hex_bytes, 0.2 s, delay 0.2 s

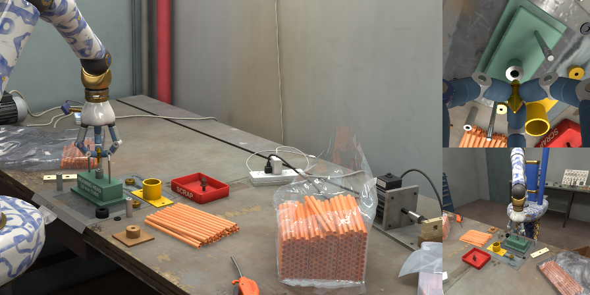R -298 608 1723, 0 100 0, 76 0 65, 9, tips 0 -13 132, 10 5 132, -11 7 132. Base. Camera 718, 1 32 95, 100 -2 0

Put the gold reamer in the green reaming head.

806802847800800800FFF800800800800800800800800800800800800
